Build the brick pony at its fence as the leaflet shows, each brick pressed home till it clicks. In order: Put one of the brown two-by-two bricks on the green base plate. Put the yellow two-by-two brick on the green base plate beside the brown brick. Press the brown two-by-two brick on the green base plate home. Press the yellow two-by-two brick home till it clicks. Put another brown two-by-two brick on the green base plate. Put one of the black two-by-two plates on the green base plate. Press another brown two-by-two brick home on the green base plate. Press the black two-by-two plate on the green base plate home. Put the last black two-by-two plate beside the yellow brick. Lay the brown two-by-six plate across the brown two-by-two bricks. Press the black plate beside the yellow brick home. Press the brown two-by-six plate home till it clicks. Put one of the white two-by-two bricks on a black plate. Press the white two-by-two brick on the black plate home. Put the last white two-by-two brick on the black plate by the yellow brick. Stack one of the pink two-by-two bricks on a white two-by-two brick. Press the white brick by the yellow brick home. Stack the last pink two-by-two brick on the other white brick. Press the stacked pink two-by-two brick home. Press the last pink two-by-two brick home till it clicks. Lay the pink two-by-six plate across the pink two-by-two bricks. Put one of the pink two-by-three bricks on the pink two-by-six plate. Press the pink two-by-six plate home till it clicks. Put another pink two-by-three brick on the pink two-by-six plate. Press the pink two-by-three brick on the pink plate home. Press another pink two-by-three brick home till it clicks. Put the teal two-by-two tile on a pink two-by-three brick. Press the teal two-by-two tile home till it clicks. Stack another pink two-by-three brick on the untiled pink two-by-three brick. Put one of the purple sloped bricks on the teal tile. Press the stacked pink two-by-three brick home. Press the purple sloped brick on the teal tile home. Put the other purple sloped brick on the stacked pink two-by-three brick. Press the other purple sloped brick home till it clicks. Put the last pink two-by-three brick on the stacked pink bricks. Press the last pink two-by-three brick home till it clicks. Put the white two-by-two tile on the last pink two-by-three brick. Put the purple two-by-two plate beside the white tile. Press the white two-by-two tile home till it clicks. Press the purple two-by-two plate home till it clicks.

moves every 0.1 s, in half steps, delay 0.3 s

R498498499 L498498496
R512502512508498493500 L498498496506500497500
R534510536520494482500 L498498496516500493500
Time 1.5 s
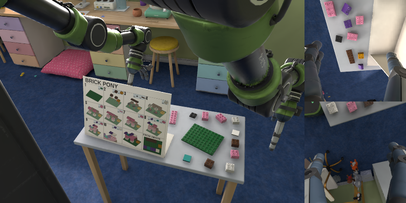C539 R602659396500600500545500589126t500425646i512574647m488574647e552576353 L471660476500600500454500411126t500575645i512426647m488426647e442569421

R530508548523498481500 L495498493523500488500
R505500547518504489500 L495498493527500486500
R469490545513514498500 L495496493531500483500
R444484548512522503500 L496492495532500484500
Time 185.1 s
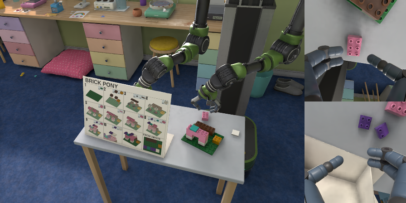C539 R477688465500600500599500515043t500469629i512529631m488530631e549638535 L554698469500600501402500520043t500531629i512471631m488471631e649637504

R503498499 L505498503
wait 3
R481498509500504500500 L503508502
R454500519500510500500 L503520502
R422504531500518500500 L503532502497502501500
R398506540500522500500 L503538502
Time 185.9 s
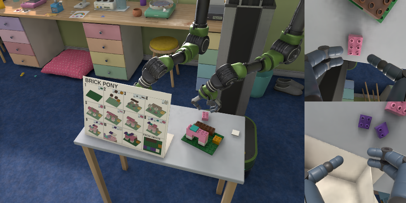C539 R477688465500600500599500515043t500469629i512529631m488530631e549638535 L555698469500600501402500520043t500531629i512471631m488471631e649637505

R383508545500526500500 L502538504
R374508549500526500500 L503534502t500496500i500504500m500504500
R371508550499526502500 L502526501t500495500i500505500m500505500
R371508550501526503500 L502520501t500495500i500505500m500505500
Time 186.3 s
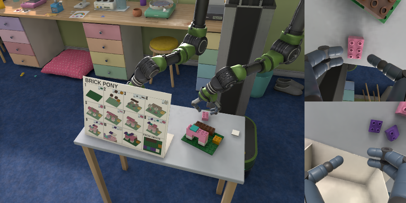C539 R466688469500600500600500507043t500469629i512529631m488530631e544637532 L555703469500600500402500520043t500531629i512471631m488471631e649637505

R371508550501528503500 L502512501t500495500i500505500m500505500
R374510549501528503500 Lt500495500i500505500m500505500
R383514545501524503500 Lt500495500i500505500m500505500
R400518541502522501500 Lt500499500i500501500m500501500
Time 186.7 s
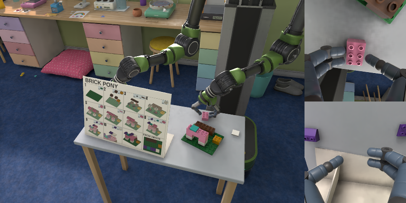C539 R445690477501600499600499492043t500469629i512529631m488530631e533634526 L555708470500600500402500520034t500526629i512475631m488475631e649637504

R430528529 Lt500497498i500502499m500502499
R462536517499508502500 Lt500495497i500504498m500504498
R486530508499504502500 Lt500494497
Lt500493497i500506498m500505498
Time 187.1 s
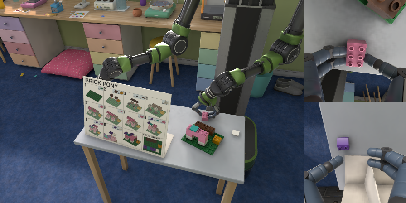C539 R424693484500600500597500477043t500469629i512529631m488530631e517628522 L555708470500600499402500521028t500523630i512478631m488478631e649637504

hold
L502500501
hold
hold
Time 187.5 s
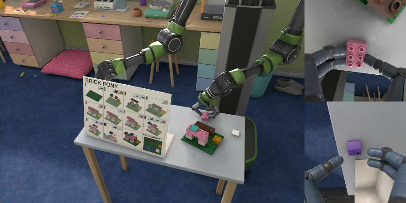C539 R419698486500600500596500474043t500469629i512529631m488530631e512626520 L555709470500600499402500521027t500522629i512478631m488478630e649637504

L501480498500504500500
L501462498500512500500
L501452491500532500500
L499456486500552500500
